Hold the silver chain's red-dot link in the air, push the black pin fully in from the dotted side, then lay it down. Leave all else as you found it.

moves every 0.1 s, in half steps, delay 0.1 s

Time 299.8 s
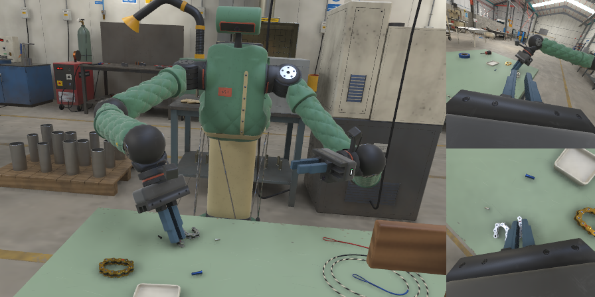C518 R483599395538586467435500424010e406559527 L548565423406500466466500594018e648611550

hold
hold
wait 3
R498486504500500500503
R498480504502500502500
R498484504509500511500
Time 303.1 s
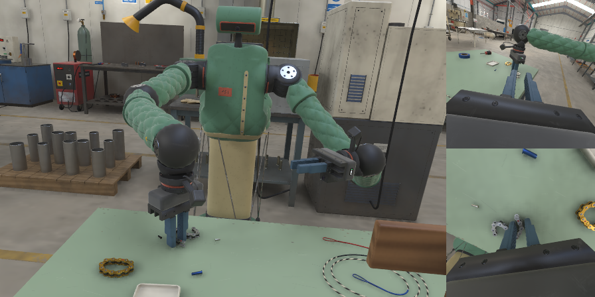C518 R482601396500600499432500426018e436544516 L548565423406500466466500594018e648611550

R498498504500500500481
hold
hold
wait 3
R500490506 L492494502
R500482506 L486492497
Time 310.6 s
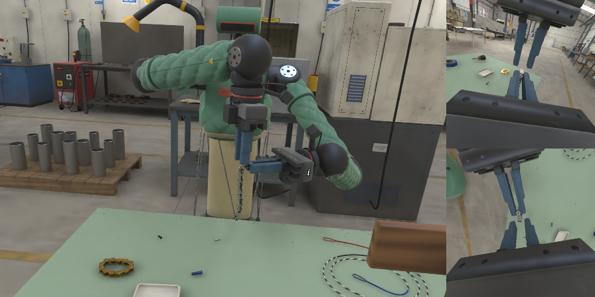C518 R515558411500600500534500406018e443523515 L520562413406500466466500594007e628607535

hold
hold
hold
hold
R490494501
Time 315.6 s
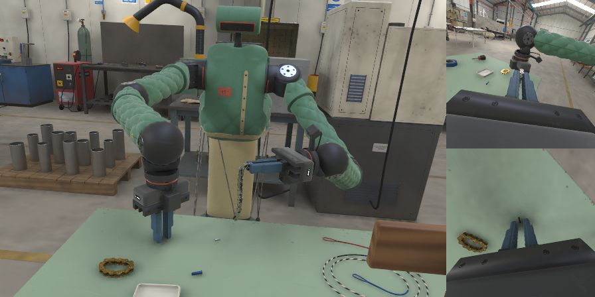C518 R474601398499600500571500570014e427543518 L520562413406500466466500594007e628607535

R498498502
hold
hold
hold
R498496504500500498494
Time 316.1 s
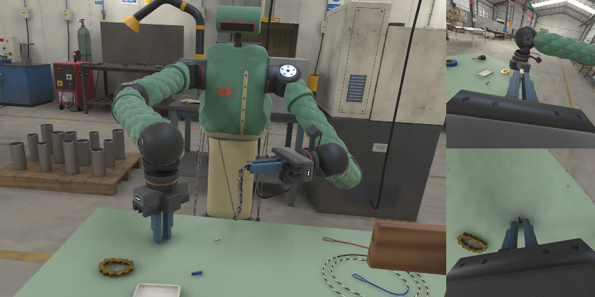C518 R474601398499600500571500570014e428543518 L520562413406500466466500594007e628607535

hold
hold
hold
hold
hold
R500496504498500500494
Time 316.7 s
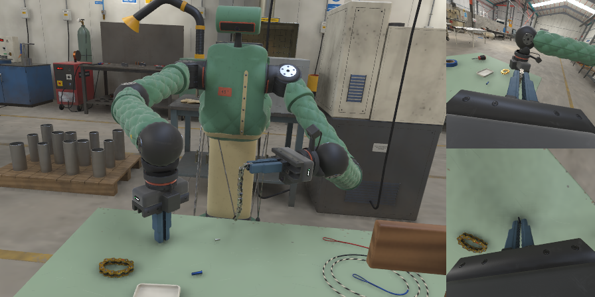C518 R474601398500600500571500570006e428543518 L520562413406500466466500594007e628607535

hold
hold
hold
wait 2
R498490504
R500482504
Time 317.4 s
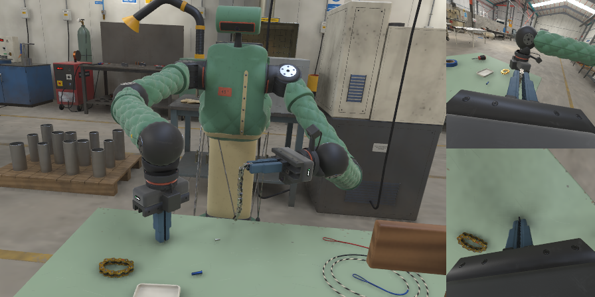C518 R474601398500600500571500570003e427543518 L520562413406500466466500594007e628607535

R504472506e533486492
R507466510e526488495
R515458511489500489500e492502500
R523458511479500479500e459512512
R529454514473500474500e447514517
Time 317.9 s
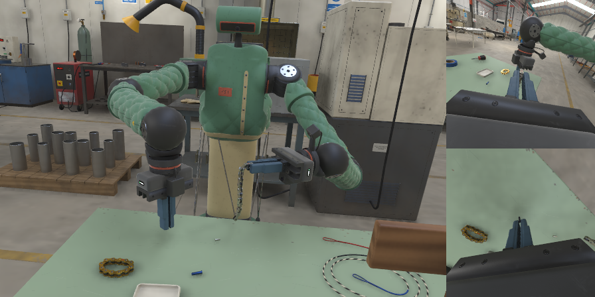C518 R477592400507599492571501570003e418540520 L520562413406500466466500594007e628607535

R537452516472500472500 L496496502
R541454518472500470500
R541454518472500470500 L500496502
R541452518472500470500
R541452518472500472500
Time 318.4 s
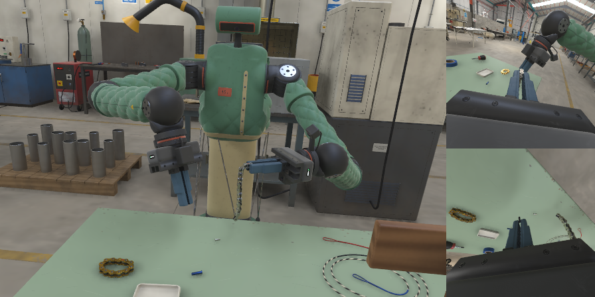C518 R487581404529590468572501570003e403544526 L520562413406500466466500594007e628607535

R539452518472500472500
R539452520472500472500
R539450520472502472500e479536517
R539450520472502470500e481536517
R541450520472500470500
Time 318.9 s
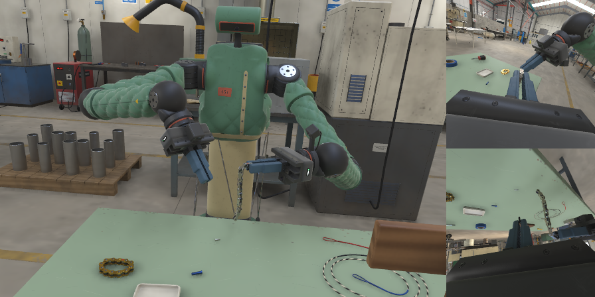C518 R498568408549569446573501568003e392551533 L519562413406500466466500594007e628607535

R537450520472500472500
R537450522471500474500
R539448522472500472500
R539448522470500472500
R537450520470500472500
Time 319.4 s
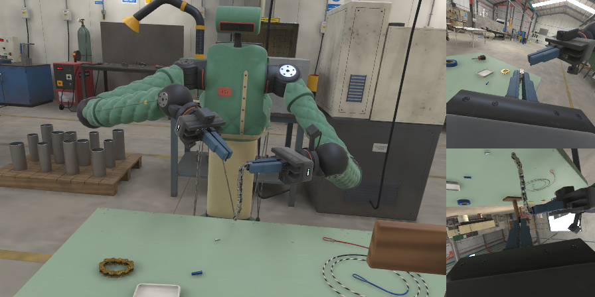C518 R509555414563538432573500568003e387561538 L519562413406500466466500594007e628607535

R535460514472502472500
R532474508475502475500
R530490502483500485500
R526504495
R525514491
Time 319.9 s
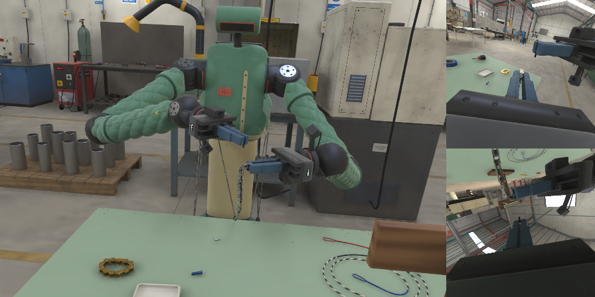C518 R518548415567510427574501568003e394578539 L519562412406500466466500594007e628607535

R517518489 L500496504
R511514491
R508508494
R504504498 L498496502
hold
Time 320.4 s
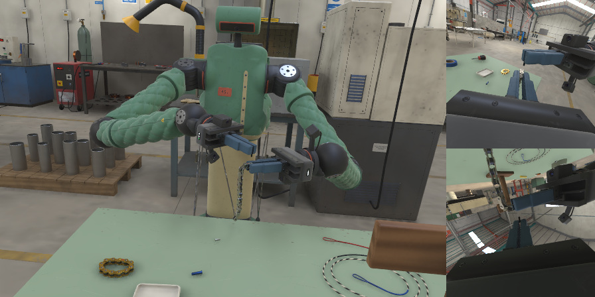C518 R521552412567511427574501567003e397580538 L519562413406500466466500594007e628607535

hold
hold
hold
hold
hold
hold
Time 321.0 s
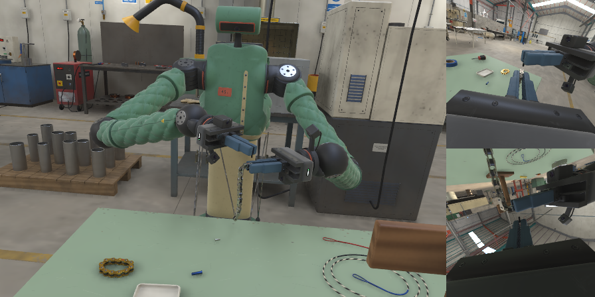C518 R521552412567511427574501567003e397580538 L519562413406500466466500594007e628607535

hold
R500502504496500502500
R500506504494500506500
R498506504494500508500
R498504504496500506500
R500504504
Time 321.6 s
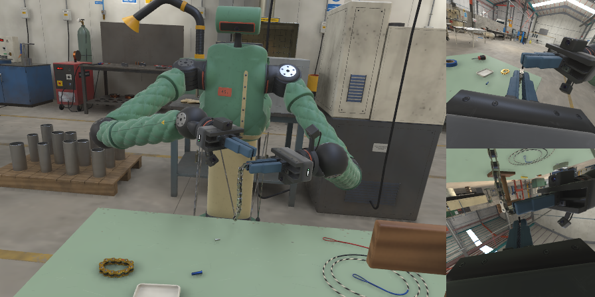C518 R521554412567510426574506567003e397580539 L519562413406500466466500594007e628607535

R500502504
R500500504498500500500
hold
hold
hold
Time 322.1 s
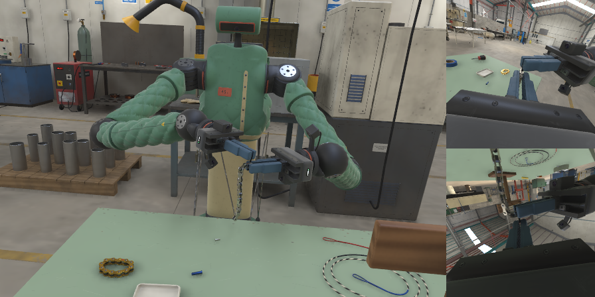C518 R521555413566510426574508567003e397581539 L519562413406500466466500594007e628607535

hold
hold
hold
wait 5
R500500502
hold
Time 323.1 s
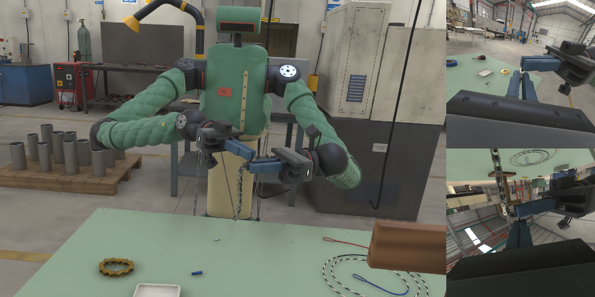C518 R521555413566510426574508567003e397581539 L519562413406500466466500594007e628607535

R500502504
R500502504
R500502504
hold
hold
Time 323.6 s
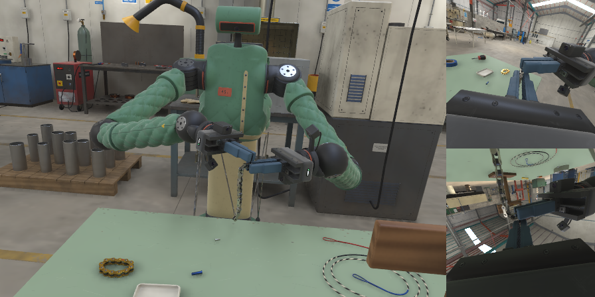C518 R521556413566510426574508567003e397582539 L519562413406500466466500594007e628607535

hold
hold
R500500504
R500502504
R500504502
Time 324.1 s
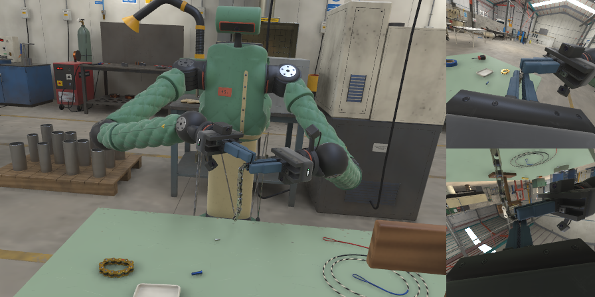C518 R521556413566510426574508567003e397582539 L519562413406500466466500594007e628607535

hold
R500502504
R500500504
hold
hold
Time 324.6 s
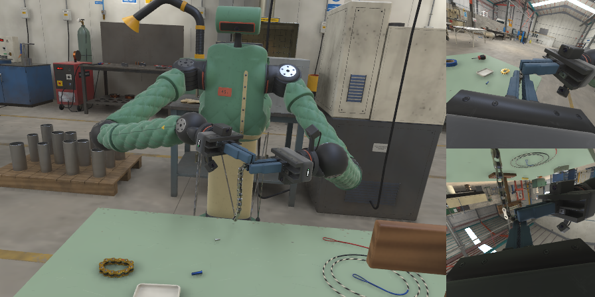C518 R521557413566509426574508567003e397583539 L519562413406500466466500594007e628607535

hold
hold
R500500502502500500510
hold
hold
hold
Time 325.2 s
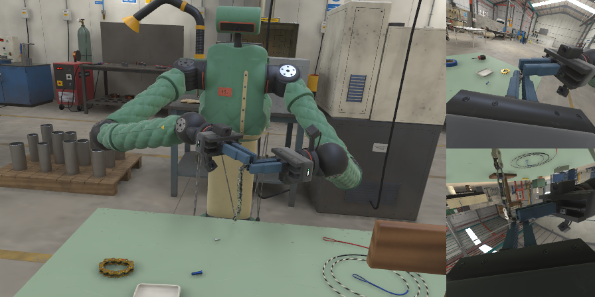C518 R521557412566510426574507567013e397582539 L520562413406500466466500594007e628607535

R502496504
R502492504504500498500e505484490
R502486504508500496500e505482490
R502482502508500494500e507484490
R502484502506500494500e507488490
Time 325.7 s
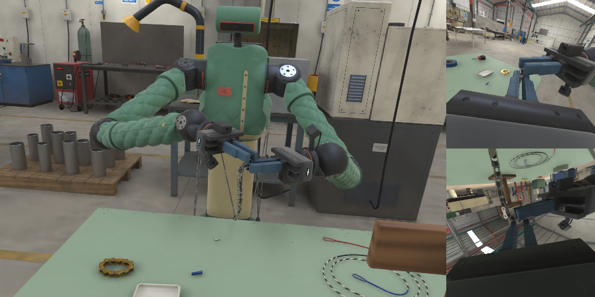C518 R521555412566512426574502567013e397581539 L519562413406500466466500594007e628607535

R500490502e506492492
Re506494494
hold
R500498504500500500487
hold
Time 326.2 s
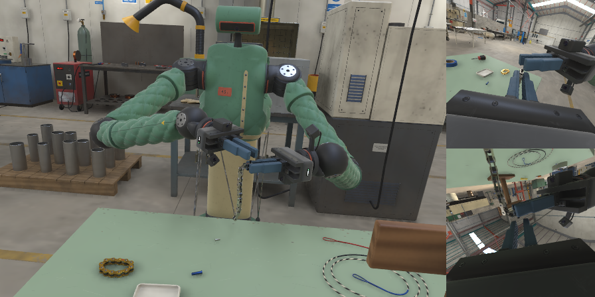C518 R521555412567512426574500567013e397580538 L519562413406500466466500594007e628607535

hold
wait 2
R500498504
R500504502
R500506502
R500504504
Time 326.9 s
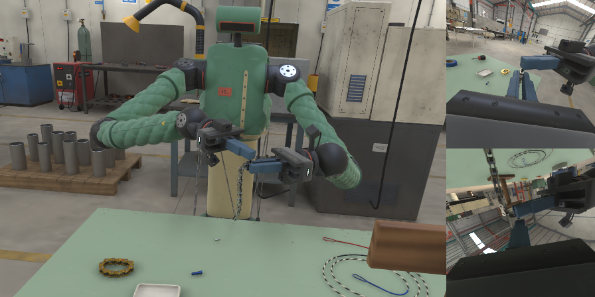C518 R521556412567512426574500567000e397581538 L519562413406500466466500594007e628607535

R498504504
R498506504
R500506504
R500508504
R500510504
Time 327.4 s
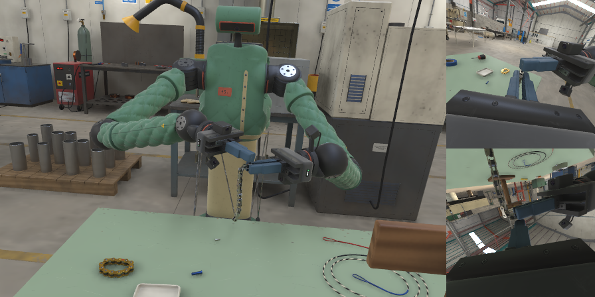C518 R521556412567511426574500567000e397582539 L519563413406500466466500594007e628607535

R500510504
R500510504
hold
hold
R498496504
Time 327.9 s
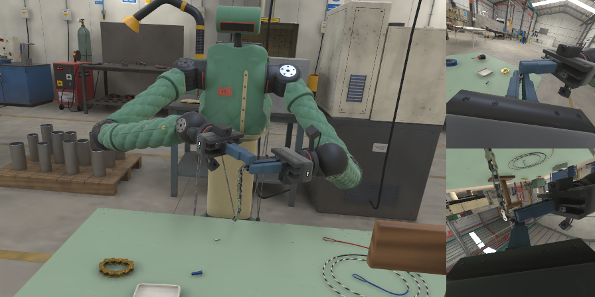C518 R521557412567511426574500567000e398582539 L519563413406500466466500594007e628607535

R498486504
R493478510
R491474514
R493480512
hold
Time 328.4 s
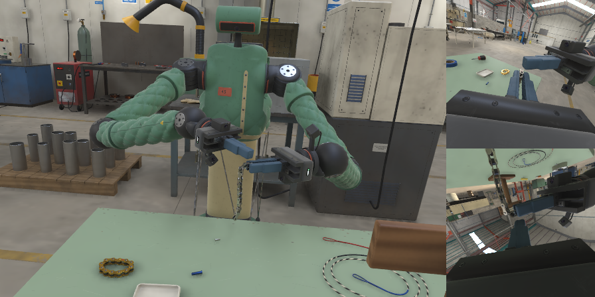C518 R520553413567512426574500567000e396580539 L519562413406500466466500594007e628607535

hold
hold
hold
hold
hold
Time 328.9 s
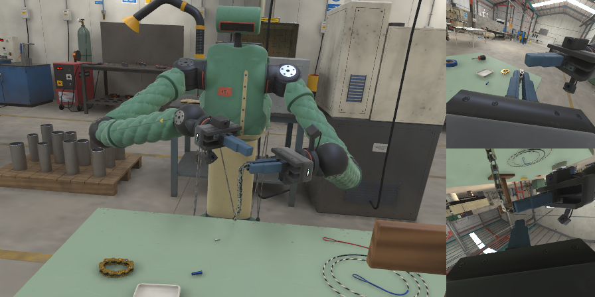C518 R520553414567512426574500567000e396580539 L519562413406500466466500594007e628607535

hold
hold
R490492507500500500540
R477488515
R465482522
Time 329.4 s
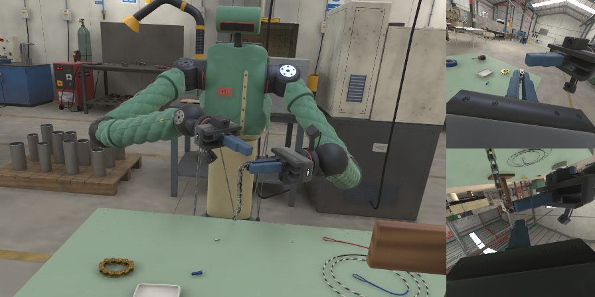C518 R519553414567512426574500567000e395580539 L519562413406500466466500594007e628607535

R454478527 L498496502500500498500
R444472533 L488496499502500494500
R434470536e442470529 L474498497503500490500
R430468540e436466534 L458500494505500484500
R430468540e442468535 L449502489507500478500
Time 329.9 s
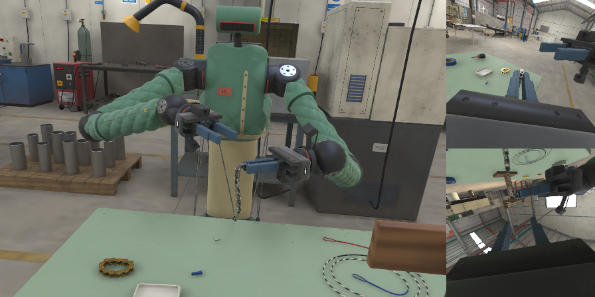C518 R505547421566512426574500567040e382576547 L517562412406504466466500594007e627604533

R430470538e444470537 L435502484510500473500
R434470538e446468537 L425504482512498469500
R442472535e454470533 L421504481512498467500
R454476529e466476526 L425504482512500467500
R467482522e477482519 L439508486512500467500
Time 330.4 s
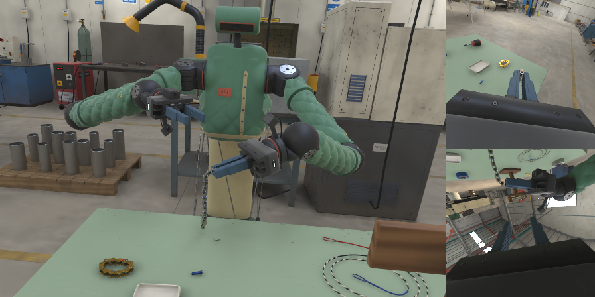C518 R485539432566512426574500567040e363567560 L496565406412534468466500594007e617583518

R479486517500500500500e485488511 L454512491510500469500
R491492510 L478512497507498476500
R500496504 L496516504505498486500
L520524509502500494500
L535530516
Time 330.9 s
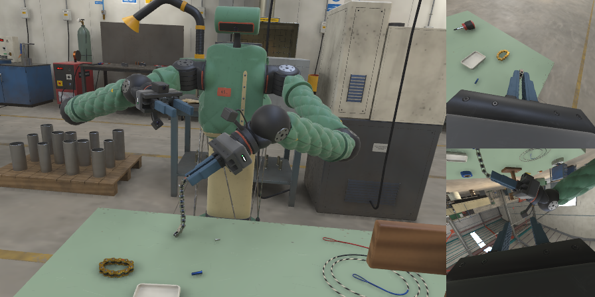C518 R481537434566512426574500567040e360565562 L487569405421555471465500594007e612574513

L547536519e531524518
L549540521
L549538519
R502498502 L547544519
L545546517
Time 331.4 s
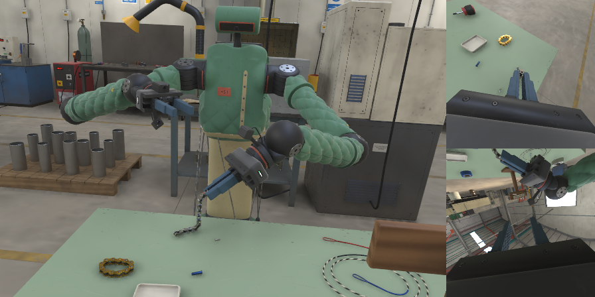C518 R481537434566512426574500567040e360565563 L500581409422555471465500594007e624581520

L543548516
L539544516
L533540514
L527534512
L522530509
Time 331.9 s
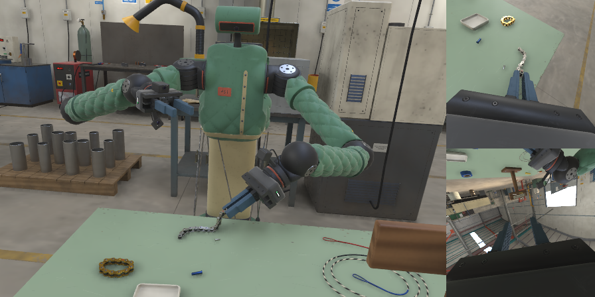C518 R481537434567512426574500567040e360565563 L509593413421555471465500594007e631588525

L516520507
L512514505
L508506502
L504502502
hold
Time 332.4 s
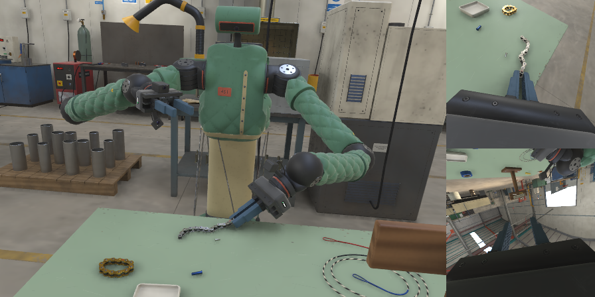C518 R481537434567512426574500567040e360565563 L513599414421555471466500594007e633591528

hold
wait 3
R506496502 L504496502
hold
hold
hold
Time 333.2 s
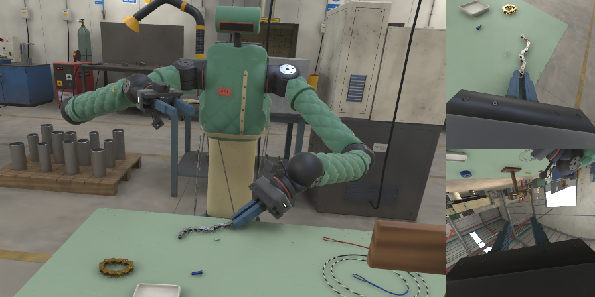C518 R481537434566512426574500567040e360565562 L513599414421555471466500594007e634591528

L502496502500500500516
Le490496493
hold
hold
L504492504
L514480509
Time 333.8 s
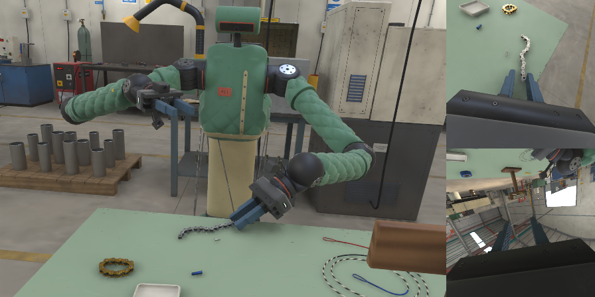C518 R481537434566512426574500567040e360565562 L514599414422555471466500594023e634590528

L527464512500500500513
L541450516
R504498504 L549444519500500500513
L551440521
L543450516
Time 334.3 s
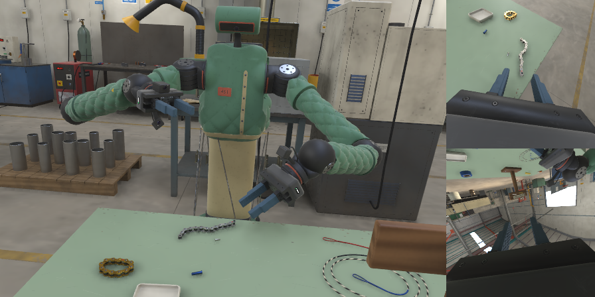C518 R481537434566512426574500567040e360565562 L523588418422555471465500594049e644586531

L524472509
L506492504
R500498502
hold
hold
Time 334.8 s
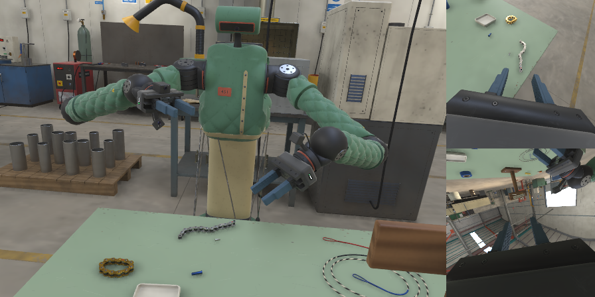C518 R481537434567512426574500567040e360565562 L527583419422555471465500594049e646584531

hold
hold
R502496502
hold
hold
hold
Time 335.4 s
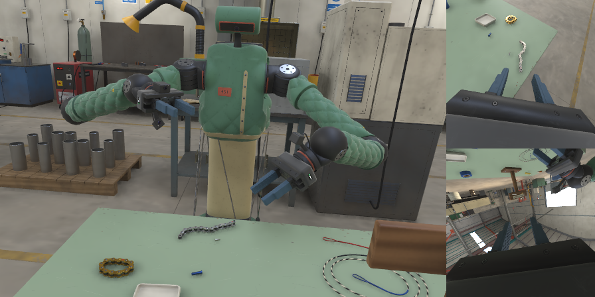C518 R481537434566512426574500567040e361565562 L527583419422555471466500594049e646584531

hold
hold
hold
hold
hold
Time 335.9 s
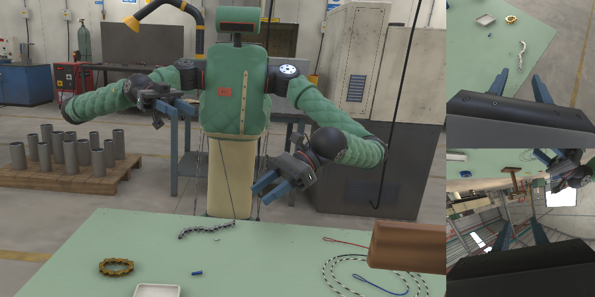C518 R481537434566512426574500567040e361565562 L527583419422555471466500594049e646584531

done
